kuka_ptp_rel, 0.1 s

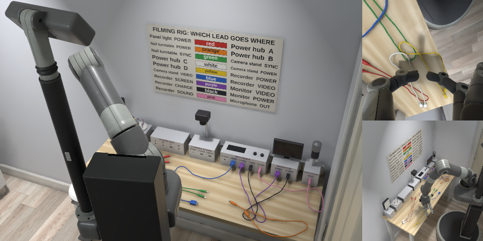R joints -49 47 -25 126 -100 -25 10, 435 194 82, 3 7 -100, -72 70 3, 15, tips 0 -20 158, 30 125 157, 0 18 160, -30 123 159. Torso joints 857. Base. Camera -809 -318 1312, 79 17 -59, 16 -99 -6

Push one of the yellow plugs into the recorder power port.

PTP_REL {A1 -1.86, A2 1.26, A3 0.94, A4 -1.95, A5 -0.95, A6 -0.15, A7 0.93}
GRIP(15.4)
